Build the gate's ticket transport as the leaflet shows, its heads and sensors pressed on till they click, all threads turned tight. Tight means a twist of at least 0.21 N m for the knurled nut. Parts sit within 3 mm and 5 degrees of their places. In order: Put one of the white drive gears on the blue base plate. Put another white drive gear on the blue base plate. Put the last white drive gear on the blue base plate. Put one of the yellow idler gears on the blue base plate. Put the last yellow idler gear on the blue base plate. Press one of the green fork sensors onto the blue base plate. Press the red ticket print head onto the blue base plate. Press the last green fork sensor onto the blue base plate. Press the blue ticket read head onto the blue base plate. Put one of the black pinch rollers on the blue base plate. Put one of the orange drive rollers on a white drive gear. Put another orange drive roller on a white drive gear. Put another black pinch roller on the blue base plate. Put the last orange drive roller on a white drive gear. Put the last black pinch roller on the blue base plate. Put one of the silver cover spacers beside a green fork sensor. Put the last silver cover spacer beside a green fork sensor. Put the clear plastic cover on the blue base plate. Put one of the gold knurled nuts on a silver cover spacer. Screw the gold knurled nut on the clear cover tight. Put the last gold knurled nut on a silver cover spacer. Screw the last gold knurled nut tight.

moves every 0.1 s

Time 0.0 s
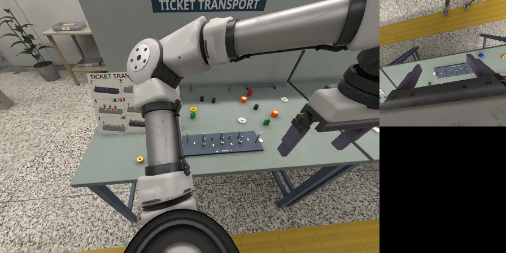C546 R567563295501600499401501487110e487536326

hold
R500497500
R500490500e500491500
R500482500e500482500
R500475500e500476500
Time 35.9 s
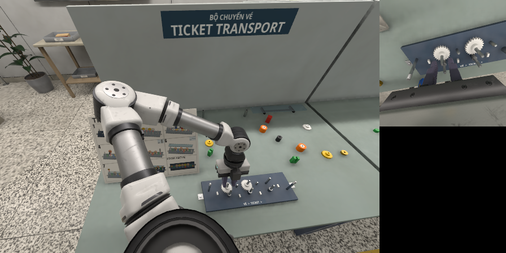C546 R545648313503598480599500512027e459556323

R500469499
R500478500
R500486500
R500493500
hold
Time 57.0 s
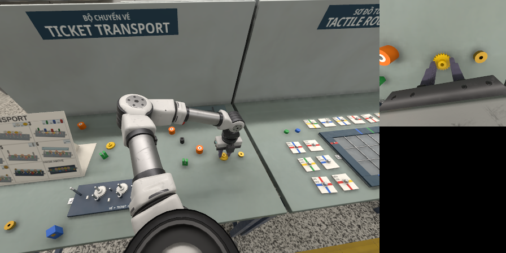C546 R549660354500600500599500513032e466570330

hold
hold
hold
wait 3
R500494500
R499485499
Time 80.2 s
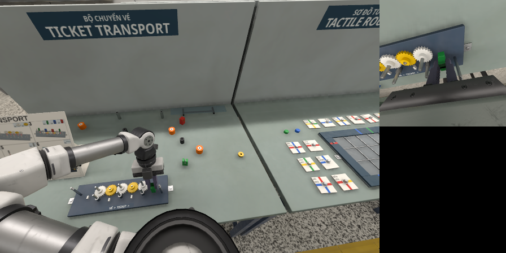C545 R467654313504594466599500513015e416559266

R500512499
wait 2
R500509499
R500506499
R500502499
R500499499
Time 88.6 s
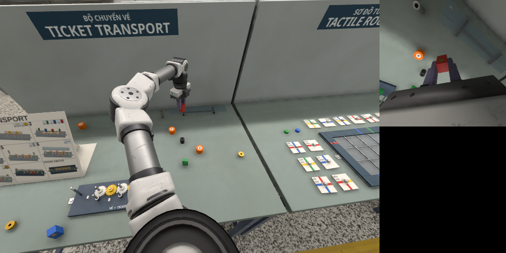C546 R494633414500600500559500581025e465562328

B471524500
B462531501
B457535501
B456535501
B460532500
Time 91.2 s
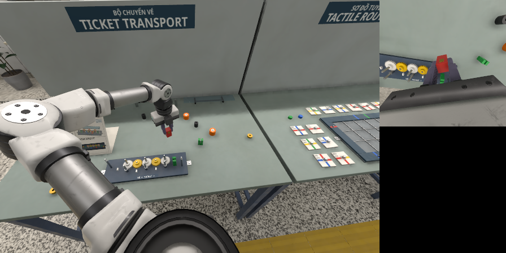C546 R478636369500600501588499548025e432551297

R477506435499518500500e467504444
R478508436499517500500e469512443
R479515441499517500500e475511446
R481520448499516500500e483508454
R487526462499514500500
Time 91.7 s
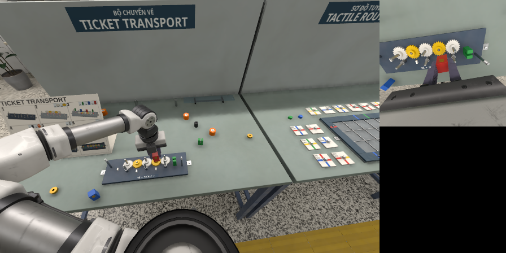C546 R467643340500600501598500520025e419554270

R492527477499511500500
R496523490499507500500
R498515497
R500507500
R500502500
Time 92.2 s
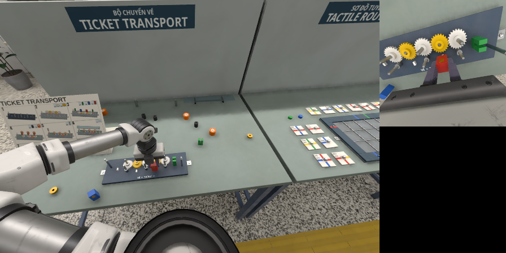C546 R466651336500600500599500512025e417559266

hold
hold
R500500500
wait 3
R501501501
R501502502
R500504502
R500505501
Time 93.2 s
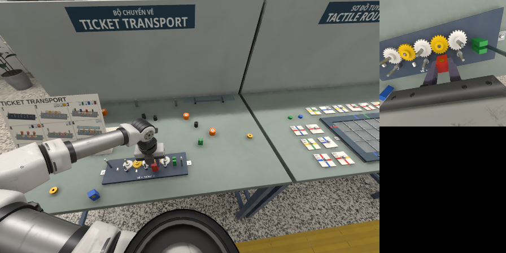C546 R466652336501600500599500512025e417559267

R500505500
R499506499
R499507499
R499509499500500500500
R499510499
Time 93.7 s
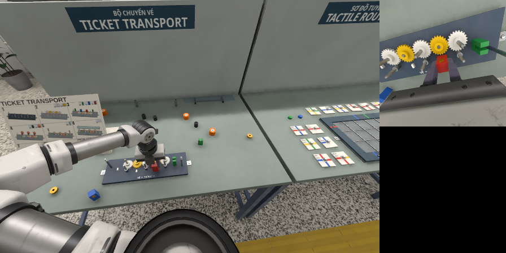C545 R466654337501600501599499512025e416560267

R499511499
R499511500
R499511499
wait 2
R499508499
R499505499
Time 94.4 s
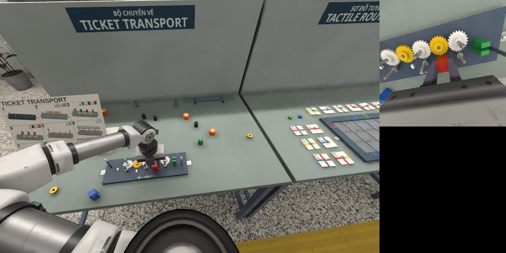C545 R466655337500600500599500512025e416561268

R499502499
R499499499
hold
hold
R499499499500500500510
R499500499500500500509
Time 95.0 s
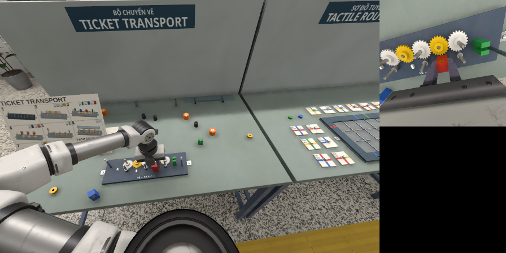C546 R466654336500600501599500512025e416560267

hold
hold
hold
R500500500
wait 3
R500494500
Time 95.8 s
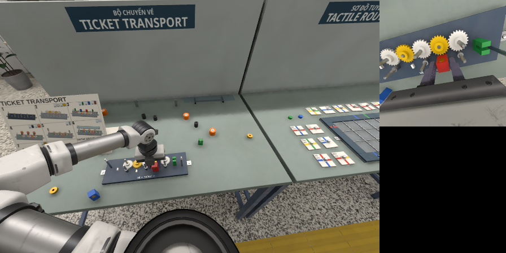C546 R466654336500600500599500512034e416560267

R500487501
R502478505500497500500
R504474511500492500500
R508480522499484500500
R514490532499476500500
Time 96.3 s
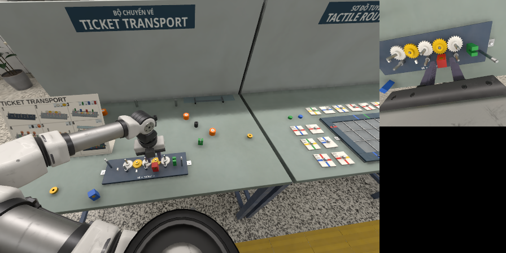C546 R467645341500600500597500523034e418555269

R527497537500470500500
R538499537500468500500
R549500535500468500500
R555500533500467501500
R558500531501467501500
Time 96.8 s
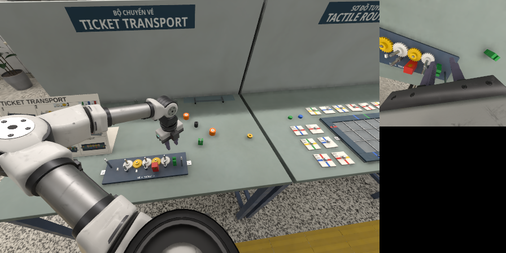C546 R488644359500600500571500571034e429556295

R558500529501467500500e536503548
R555501526500467500500e536506543
R551502523500468500500
R542504519500472500500
R533506515501477500500
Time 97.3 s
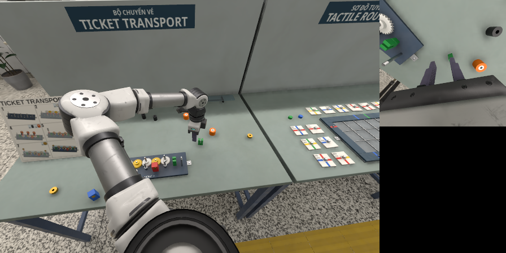C546 R515645371499600500523500597034e447558316

R519508509501486500500
R509508504501493500500
R502506501500498499500
hold
hold
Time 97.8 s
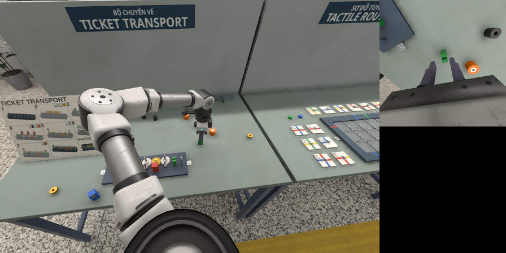C546 R520648373500600500509500600034e452559320

hold
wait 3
R500505502500501500500
R500511503500502500500
R500519503
R500523502
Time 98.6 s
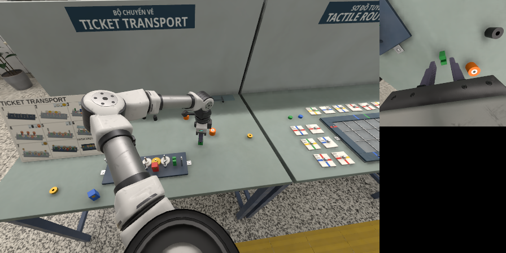C546 R520652374500600500511500599034e452562321

R500521501
R500514501
hold
R500502500
hold
R500500500500500500466
